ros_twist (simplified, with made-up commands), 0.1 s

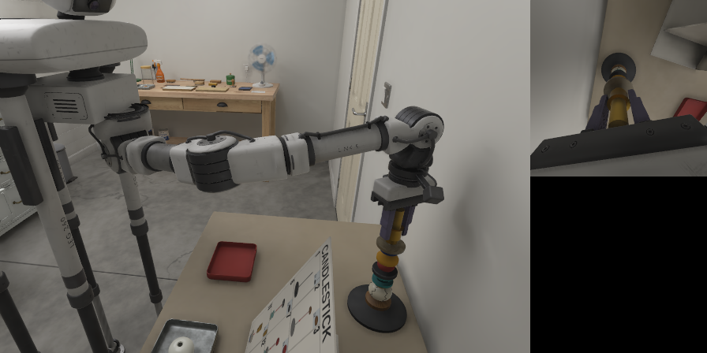R 886 -126 229, 0 -1 -100, -88 -48 0, 34. Base. Camera 692 -688 617, -12 89 -44, 99 14 0

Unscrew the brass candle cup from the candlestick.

twist: {linear: {x: 0.000, y: 0.000, z: 0.000}, angular: {x: 0.02, y: -0.04, z: 0.02}}
gripper: {position: 0.046}
cmd_vel: {linear: {x: 0.000, y: 0.000}, angular: {z: 0.00}}
